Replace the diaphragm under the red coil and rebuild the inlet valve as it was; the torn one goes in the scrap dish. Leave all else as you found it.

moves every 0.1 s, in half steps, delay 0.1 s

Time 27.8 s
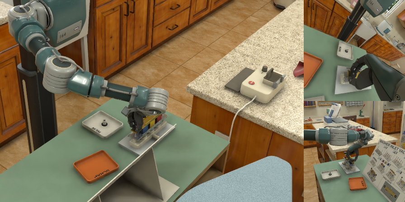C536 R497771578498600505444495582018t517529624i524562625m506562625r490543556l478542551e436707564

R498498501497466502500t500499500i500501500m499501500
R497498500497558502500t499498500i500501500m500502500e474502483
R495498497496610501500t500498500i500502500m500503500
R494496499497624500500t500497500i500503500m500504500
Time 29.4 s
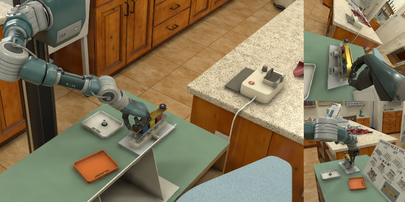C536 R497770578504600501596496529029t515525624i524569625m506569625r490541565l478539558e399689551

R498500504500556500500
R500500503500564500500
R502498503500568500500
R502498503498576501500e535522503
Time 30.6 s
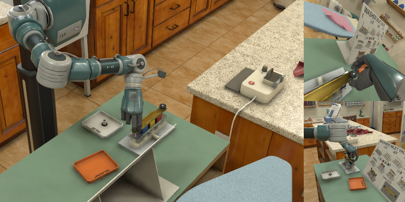C536 R497770578501600496491496401027t515526624i524568625m506568625r490540566l479539560e432702561

R500500503500566503500t500505500i500495500m500499500
Rt500499500i500495500
Rt501504499i500499500m500496499
R498500504t502509497i499498499m500494498r500501498l500500498
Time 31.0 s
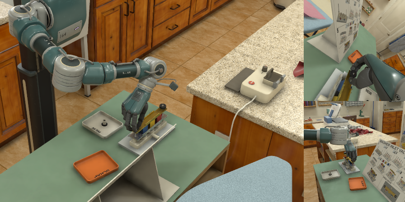C536 R497771578497600497443496418021t515529625i524564626m506566626r490540566l479539560e440709567

Rt502512497i499497499r500500497
Ri499495498m500494498l501500497
Rr500500497
R500498503500486500500r500500497l501501498e498482497
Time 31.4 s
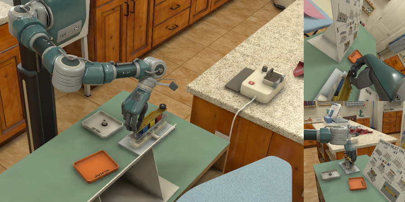C536 R497771578497600497443496418019t515530624i524564625m507564626r490540564l479539557e440709567

R500498503499442498500m499494498l500500498e478462482
R498498504500400497500t500510497r500500497l500500498
R498498504502380499500
R498500504500376500500t500512497i499494499m500494498r500501497l500501498e417464456
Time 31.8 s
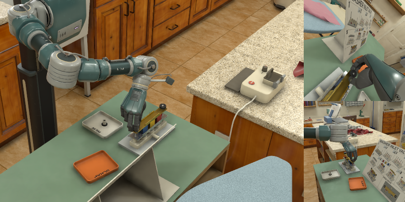C536 R497771578499600496478496403018t516530624i524564625m506564625r490540561l479540555e435703563

R499498506500376500500t500514496i499493498m500493497r500501497l500501498
R497498505500376500500l500501498e388470459
R497498505502376499500r500501498l500501498
R497498505502382499500e401482479
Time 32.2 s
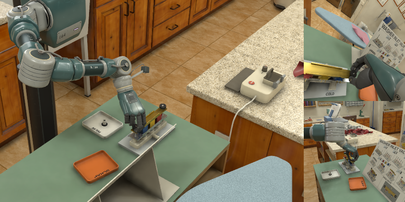C536 R497771578502600496562496422018t516531624i524563625m506564625r490541557l478541552e415696554

R498498504502402499500
R499500506502420499500r500502499
R499500506503428498500e481464502
R499498506503436498500
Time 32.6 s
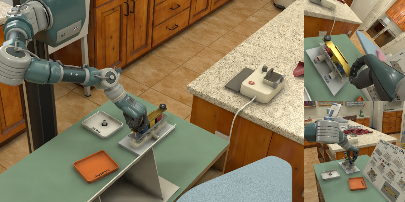C536 R497771578503600498599497483018t515531624i524563625m506564625r490542556l478541551e400692551

R499498506502448499500e504470505
R501498504500456500500e499506498
R501498504500456500500e492538493
R501498504502456499500e485558491
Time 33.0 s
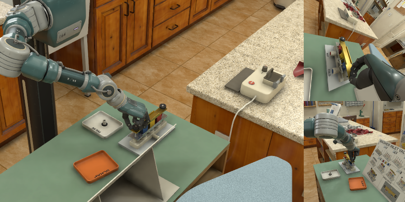C536 R496771578504600500597496524018t514531624i524563625m506564625r490543556l478541551e400687552

R500498503500452500500
R500500503501442502500
R501500504501428502500
R500498503502420499500
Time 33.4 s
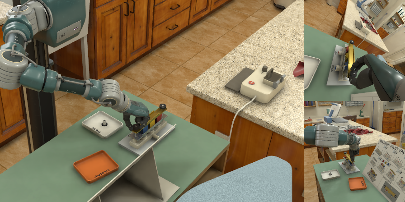C536 R497771578503600502583496556018t515530624i524563625m506564625r490543556l478541551e399698551

R500498503500404500500e572536514
R500500503500388500500
R502500503500378500500e622518538
R501500504500376500500
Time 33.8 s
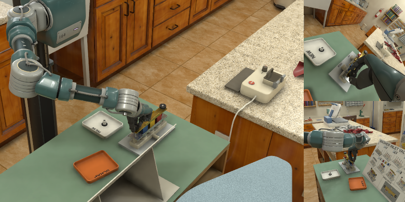C536 R497771578501600504529496596018t515530624i524563625m506563625r490543556l478541551e413706553

R501498504500374500500e621502560
R500500503498374501500t500512497i499495499m500495499
R501498504498376501500t500505499i500498500m500498500e597490564
R501498504498386501500t499500500i500501500m500501500
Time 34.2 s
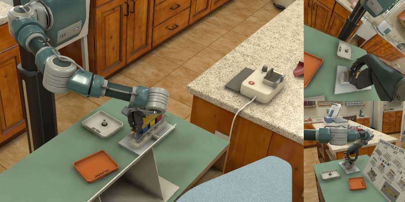C536 R497771578499600505443495582018t516530624i524563625m506563625r490543556l478541551e436707564

R500498503497464502500t499499500m500502500
R497498500496558501500t498498500i500502500m500503500e474508480
R495498497497612500500i500502500m500503500
R494498499498624501500t500498500i500503500m500503500e410504444
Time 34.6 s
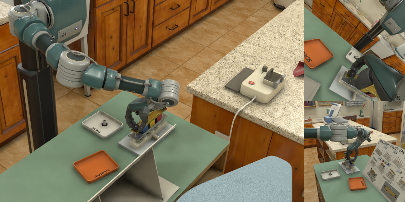C536 R497770579497600503424495565022t516527625i524565625m506565625r490543556l478541551e441706568

R496498501498626501500t500498500i500502500
R497496502498626501500e381494446
R498498504499626498500m500501500r500498502l500499501
R498498504499624498500i500501500r500499504l500499503e380480465
